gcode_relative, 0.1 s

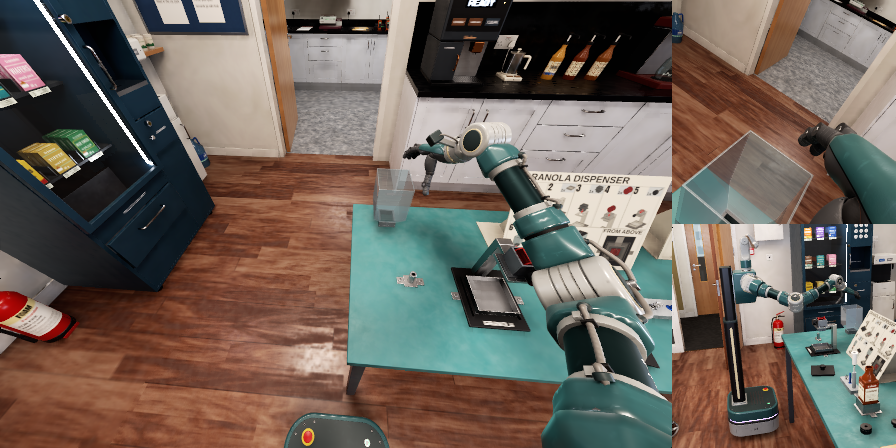R 722 -191 249, 6 27 -96, 97 21 12, 96, tips 15 -34 108, 21 129 109, 4 129 109, -13 129 106, -31 124 85. Base. Camera 135 2 643, 69 5 -73, 7 -100 0

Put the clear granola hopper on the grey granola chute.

G91 G1 X13.1 Y9.1 Z-4.2 A2.3 B1.9 C-2.6 S96.0
